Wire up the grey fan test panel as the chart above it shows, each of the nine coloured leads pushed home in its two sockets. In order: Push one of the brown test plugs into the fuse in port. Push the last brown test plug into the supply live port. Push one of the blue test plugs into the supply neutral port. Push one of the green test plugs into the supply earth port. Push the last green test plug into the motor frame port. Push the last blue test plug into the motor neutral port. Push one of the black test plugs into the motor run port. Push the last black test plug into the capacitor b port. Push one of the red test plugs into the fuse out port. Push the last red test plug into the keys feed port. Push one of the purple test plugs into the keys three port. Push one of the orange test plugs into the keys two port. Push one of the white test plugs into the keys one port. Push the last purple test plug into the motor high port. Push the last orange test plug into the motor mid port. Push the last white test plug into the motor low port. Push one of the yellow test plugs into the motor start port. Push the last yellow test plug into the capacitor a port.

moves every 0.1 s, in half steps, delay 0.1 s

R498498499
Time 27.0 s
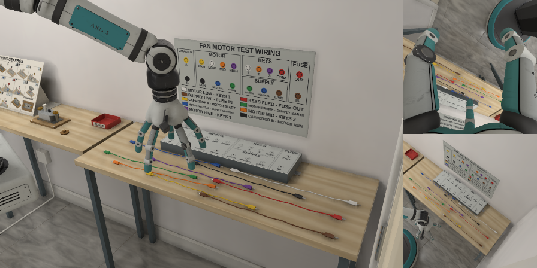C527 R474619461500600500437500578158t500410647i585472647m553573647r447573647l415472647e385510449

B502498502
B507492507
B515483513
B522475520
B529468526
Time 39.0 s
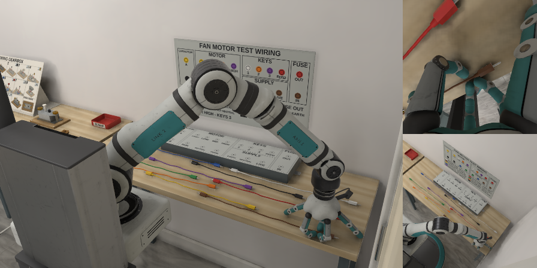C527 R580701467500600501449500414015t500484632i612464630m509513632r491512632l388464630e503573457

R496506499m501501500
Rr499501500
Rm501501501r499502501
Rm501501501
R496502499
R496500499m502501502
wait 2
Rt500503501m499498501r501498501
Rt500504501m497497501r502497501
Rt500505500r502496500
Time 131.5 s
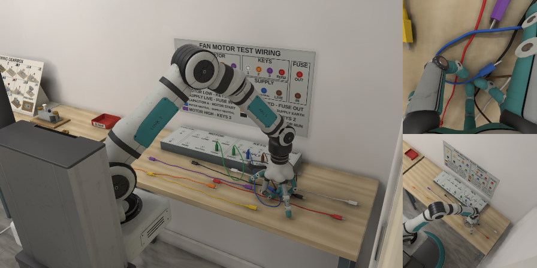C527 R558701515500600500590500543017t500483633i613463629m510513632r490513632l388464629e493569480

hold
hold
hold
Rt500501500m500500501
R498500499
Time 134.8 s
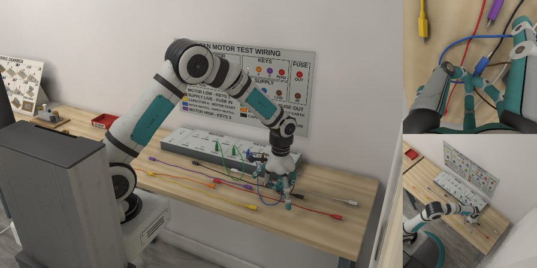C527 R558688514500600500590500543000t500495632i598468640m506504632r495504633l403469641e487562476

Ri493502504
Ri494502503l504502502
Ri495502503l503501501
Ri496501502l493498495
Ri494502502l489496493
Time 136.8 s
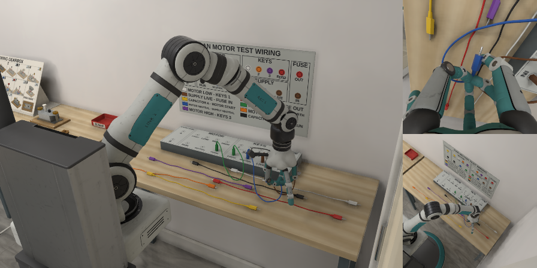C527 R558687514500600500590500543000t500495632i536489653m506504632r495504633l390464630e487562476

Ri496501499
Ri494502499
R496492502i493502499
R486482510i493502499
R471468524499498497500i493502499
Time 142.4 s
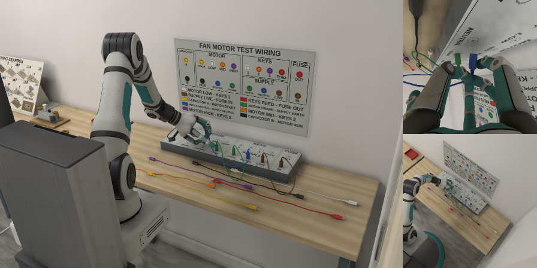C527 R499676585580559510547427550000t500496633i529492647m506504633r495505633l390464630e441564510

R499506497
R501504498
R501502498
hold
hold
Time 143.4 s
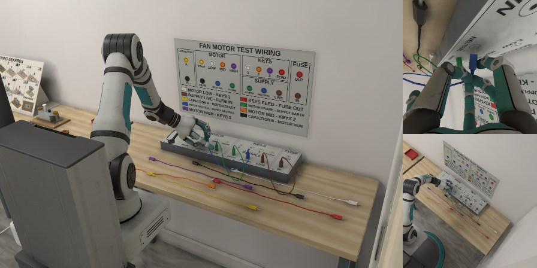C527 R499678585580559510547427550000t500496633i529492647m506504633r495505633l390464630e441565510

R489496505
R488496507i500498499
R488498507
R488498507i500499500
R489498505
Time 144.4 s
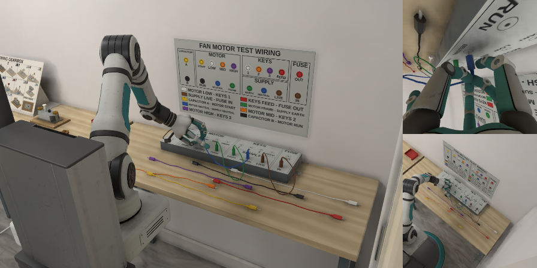C527 R495679588580559510547427550000t500496633i529491646m506505633r495505633l390464630e439567512

R501516496
R503518495
R503520495
R503518495
R501518496
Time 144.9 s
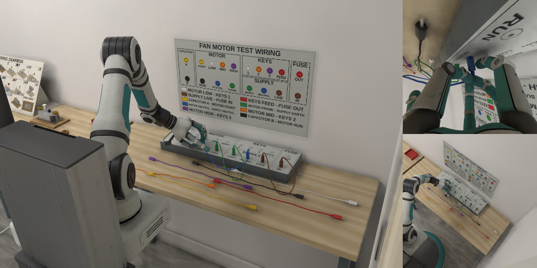C527 R495681588580559511547427549000t500496632i529491646m506505632r495505633l390464630e440568513

hold
hold
R502510497t500493501i568478495m499502501r499502500l498499500
R502502497t500488501i575475490m501505501r497505500
R501498496t500483500i565478484m504509500r494509499l499500500
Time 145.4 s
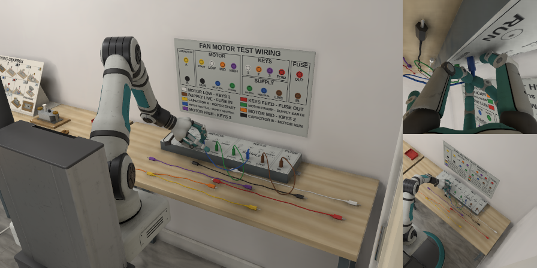C527 R495680587580559511547426549003t500491633i555492653m506508633r493507633l387463629e440567513

R498500496t500486500i557472477m504509500r495509499
R493500500496498502500t500496500i553470471m503505500r498504500
R488496499493498507500t500503500i547469468m501500500
R483484496489498519500i543467460r501499500
R480468494487498533500i531470461r501499500
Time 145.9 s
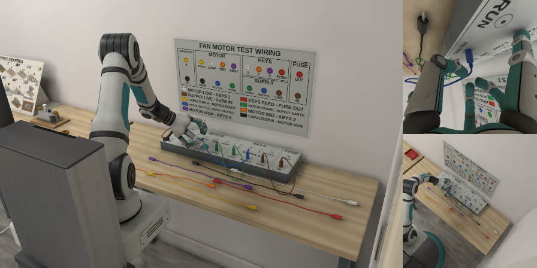C527 R491675587573567511555432549018t500483632i620463622m510514632r490514632l387464629e439563508

R481448492488498543500i518483470
R483438493491498549500i498500502
R490456490496500541500i495505508
R500484486499506530500i494506509
R508502474498512535500i494504507
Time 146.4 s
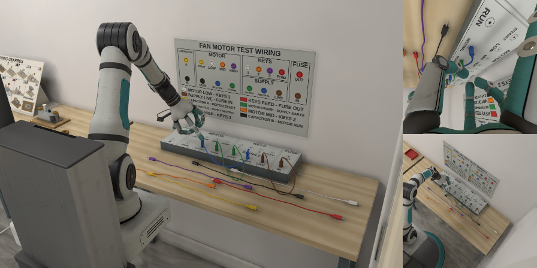C527 R488667585548588507574456551017t500483632i617461624m510513632r490513632l387464629e443555497

R513506460499518540500i496502505
R514508444499528538500i498501502
R515510432495536533500
R516516426490540525500
R517518422489542517500
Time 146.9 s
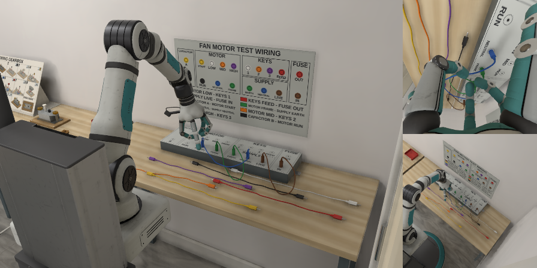C527 R490670570518598494595484528017t500483632i613463629m510513632r490513632l387464629e450553493

R516520419488544511500
R517522422487542508500
R513534431488532507500
R511542445489524505500
R507538461493514503500
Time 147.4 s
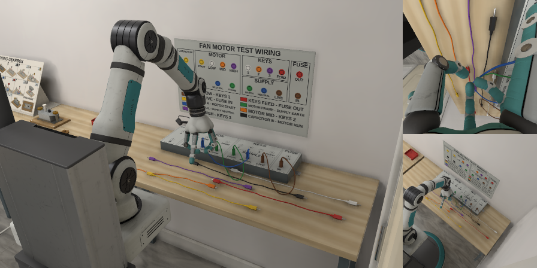C527 R494680550506598479600493495017t500483632i613463629m510513632r490513632l387464629e456554492

R504530476
R503516488
R501504496500500500500
hold
hold
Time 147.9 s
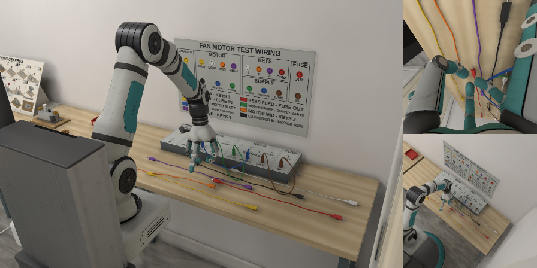C527 R494683548505597478600493494017t500483632i613463629m510513632r490513632l387464629e457555493

R503528495
R506556495
R505560496
R501542498
R497522493
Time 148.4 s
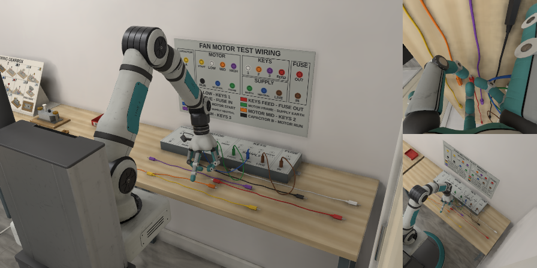C527 R495694547505597478600493494017t500483632i613463629m510513632r490513632l387464629e460559498

R495506489
R491498482
R487498477
R485498473
R486496474
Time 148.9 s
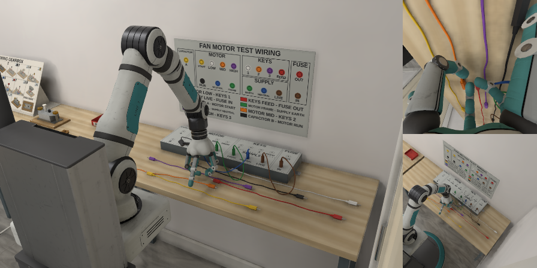C527 R492695543505598479600493494017t500483632i613463629m510513632r490513632l387464629e459557496

R495486487
R500474500
R502456504
R503446502
R503462499
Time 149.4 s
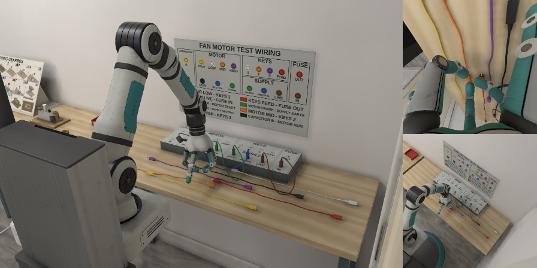C527 R492687542506598479600493494017t500483632i613463629m510513632r490513632l387464629e456553491

hold
R501498498
hold
hold
hold
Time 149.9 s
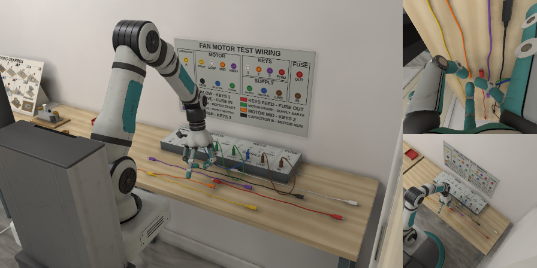C527 R492685542505597478600493494017t500483632i613463629m510513632r490513632l387464629e456553490

R501496498
R499486502503494502500
R498472506509486504500
R498458513514472507500
R498454521517458511500
R497464529514446512500
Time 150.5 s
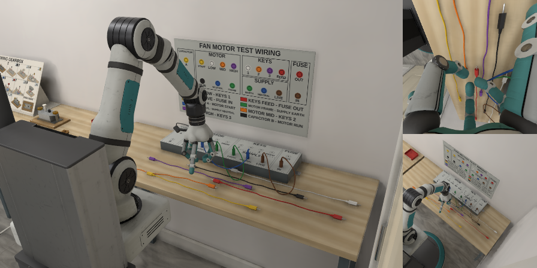C527 R491678546503599488599498514017t500483632i613463629m510513632r490513632l387464629e453549484

R497480537510436510500
R496492541509428508500
R495498540508426506500
R496504538508430503500
R495512535508436503500
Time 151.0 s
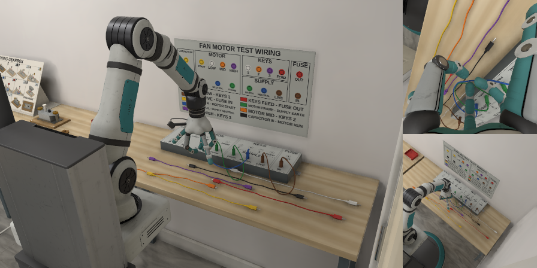C527 R490676557501600498570501571017t500483632i613463629m510513632r490513632l387464629e454550486

R497536529505452503500
R497556522503470502500
R498556513503486499500
R499542504
R500522500
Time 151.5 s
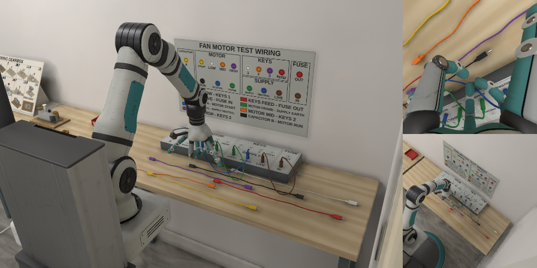C527 R489688563500600500550500587017t500483632i613463629m510513632r490513632l387464629e457556495

hold
hold
hold
R501520496507496497500
R499542494512494493500
R500546493514494493500
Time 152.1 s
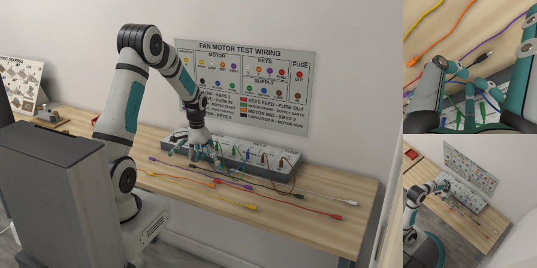C527 R489692563502600504548496588017t500483632i613463629m510513632r490513632l387464629e457557496

R500536493514494493500
R501526496
R499518497
hold
hold
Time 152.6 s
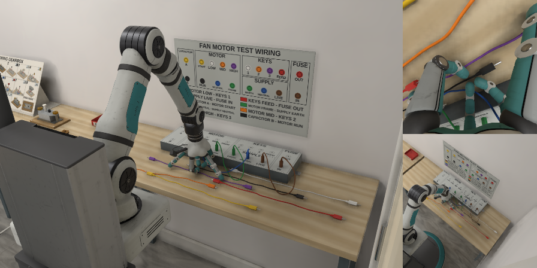C527 R489700563505599511545488589017t500483632i613463629m510513632r490513632l387464629e458559498

hold
R501502498
Rt500500501
hold
R501500498t500500501
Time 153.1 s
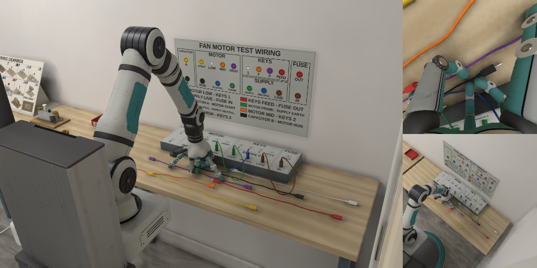C527 R489701563505599511545488589017t500484632i613463629m510513632r490513632l387464629e458559498

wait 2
R501500498t500501500m499499500r501499500
Rt500505500m497496500r503496500
hold
Rt500504501m497496500r503496500
Rt500504501m497496500r503496500
Rt500504501m497496500r503496500
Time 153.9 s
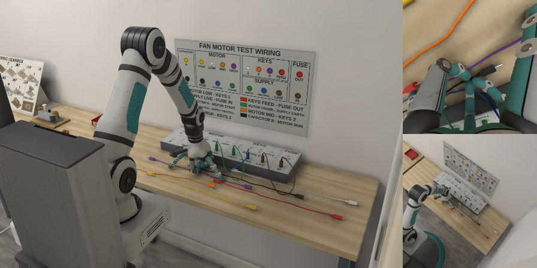C527 R489701563505599511545488588004t500491633i613463629m507508633r493508633l387464629e458559498

Rt500505500m496496500r504495500
Rt500505500m495495501r505494501
Rt500505500m495495501r505494500
Rt500502499m497498498r503497498
Rt500509492i497501503m492492493r507492493l502500502
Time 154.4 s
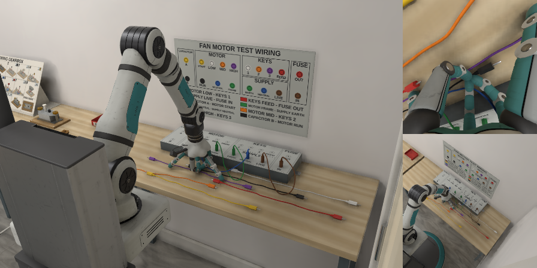C527 R489700563505599511545488588000t500492636i613463629m506506637r495505637l387464629e458559498

Rt500516485i494502505m488487487r511486487l506502505
Rt500520480i494502505m486483482r514483482
R499496497i494502505r514483482l506502505
R501488496i494502505l506502505
R502472497499500502500i494502505l506502505
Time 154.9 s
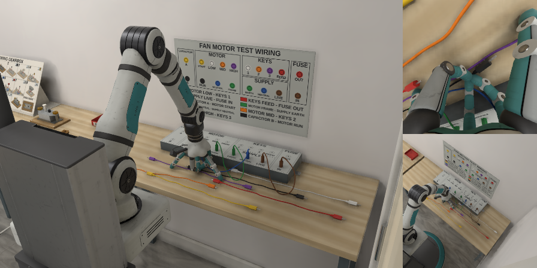C527 R489699563505599511545488589000t500493635i605466635m505504636r495504637l394466635e458558497

R503454495496500502500i494502504l506502504
R509440494492500504500i494502504l506502504
R512438493488500507500i493502504l506502504
R508458496i493502504l507502504
R504484498496498502500i494502503
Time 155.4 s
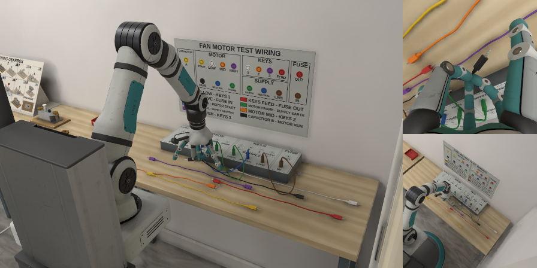C527 R491686562502600505545495589000t500493635i596469642m505504636r495504637l404469642e456554492

Ri495502503
Ri495502502l503501501
Rl503501501
Rl503501501
Ri496501501l489496493
Ri484505506l486495492
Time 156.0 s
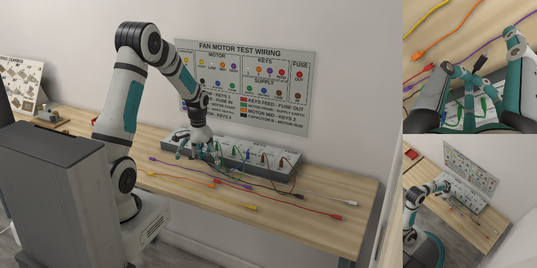C527 R491686562501600504545496589000t500493635i588472645m505504636r495504637l410471644e457554492

Ri484505505l487496491
Ri484505505l490497492
Ri483505503l492498493
Ri483505502l493498494
Ri484505502
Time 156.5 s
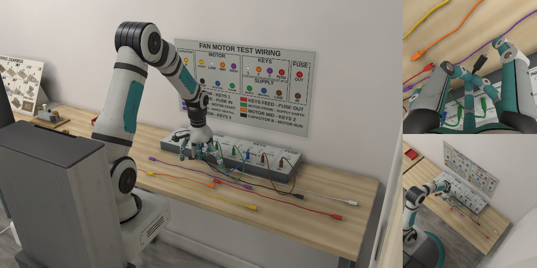C527 R491686562501600504545496589000t500493635i565479652m505504636r495504637l391465632e457554492

Ri487504501
Ri488504501
Ri488504500
Ri488504500
Ri488504500
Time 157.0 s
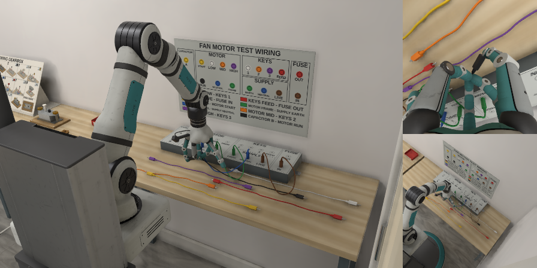C527 R491686562501600504545496589000t500493635i547485653m505504636r495504637l389464629e457554492

Ri489504499
Ri489504499
Ri488504499
Ri489503498
Ri488503498
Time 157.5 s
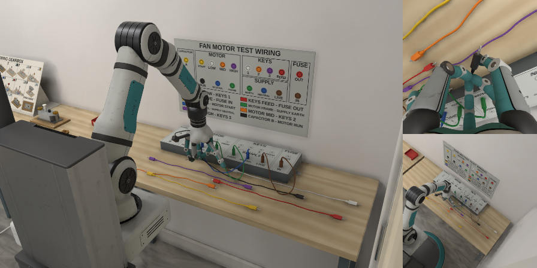C527 R491686562501600504545496589000t500493635i528491652m505504636r495504637l388464629e457554492

Ri487503496
Ri487503496
Ri487503495
R496488499500502500500i488502496
R488472499i489502496
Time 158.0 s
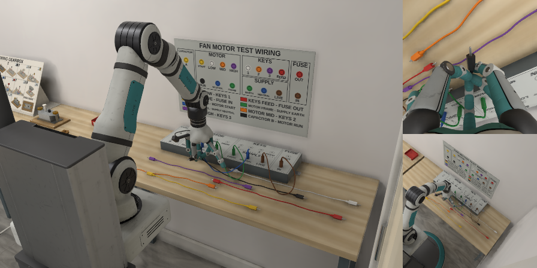C527 R491686562501600504545496589000t500493635i514496648m505504636r495504637l388464629e456554492

R476446500498504499500i489501496
R466418501497508501500i488502495
R452404503497508501500i487502493
R439402504497508501500i485504491
R425408507497508498500
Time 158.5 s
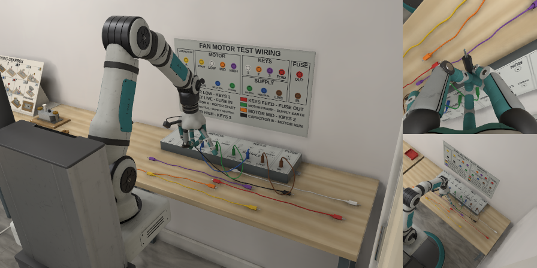C527 R481667563502600502550497587000t500495634i510496648m505504636r495504637l388464629e447547481

R414418509499510494500i486505491
R407426509500510493500i486506491
R402428508502508494500
R401428510502508494500i486506491
R402428508502510494500
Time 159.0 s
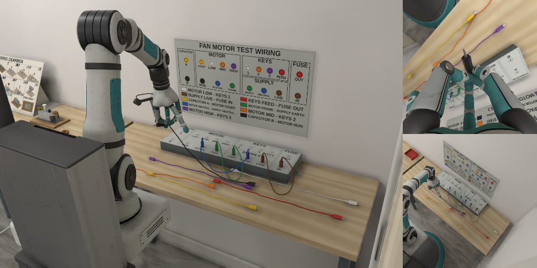C527 R457646565508600502557494582000t500495633i509497647m505504636r495504637l388464629e437543471

R402428508502510494500i486506491
R401428510502508494500
R408434510502508494500
R423444510503510492500
R458468515505510486500
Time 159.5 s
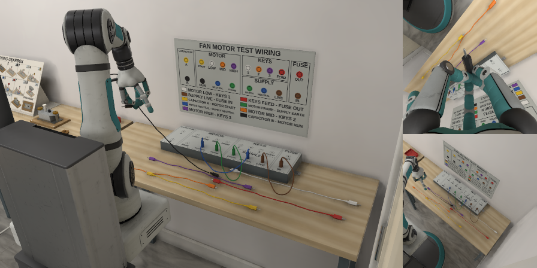C527 R431628568516599503563488577000t500495633i509497647m505504636r495504637l388464629e432542468

R504498519505510479500i486505491
R545526523505512475500
R572546525508514471500i486504491
R586554527510512468500
R588556526511512466500i485504491
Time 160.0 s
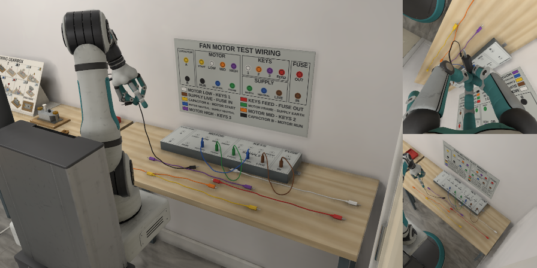C527 R441633576541591505566466567000t500495633i510497648m505504636r495504637l388464629e431544477

R590556525513512467500i489503493
R590558525513512467500i493502496
R587560528513510467500i495501497
R584562533513508467500
R579564540511506469500
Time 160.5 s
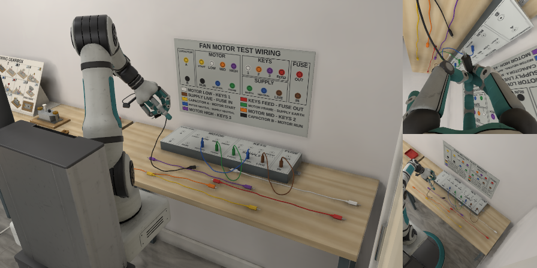C527 R465649585567574508559441555000t500495633i511497648m505504636r495504637l388464629e431551492

R573568545509504472500
R564576541507502476500
R552580533505500482500i495502497
R539572521503500488500
R523554509
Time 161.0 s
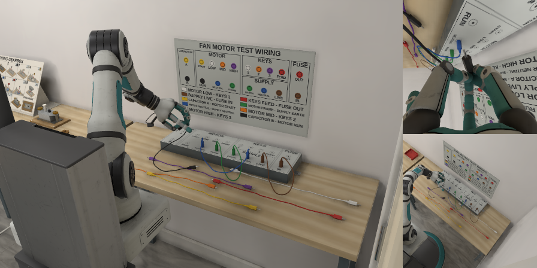C527 R480667595579560510548428550000t500495633i511497648m505504636r495504637l388464629e433565511

R510532500
hold
hold
hold
Ri498500498
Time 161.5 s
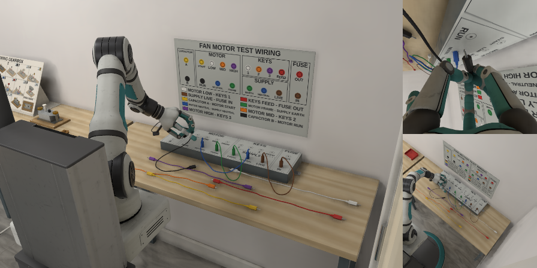C527 R482673596580559510547427550000t500495633i511497648m505504636r495504637l388464629e434568513

Ri507498501
hold
Ri507498500
Ri507497500
Ri507497500
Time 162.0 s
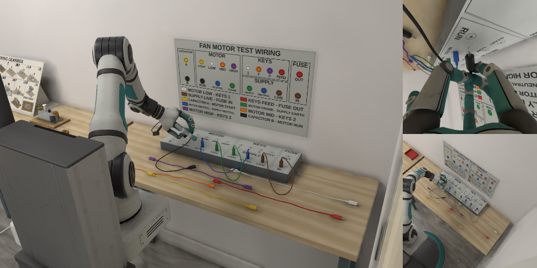C527 R482673596580559510547427550000t500495633i518494648m506504636r495504637l388464629e434568513

Ri507498500
Ri507498499
Ri507498499
Ri504499499
hold
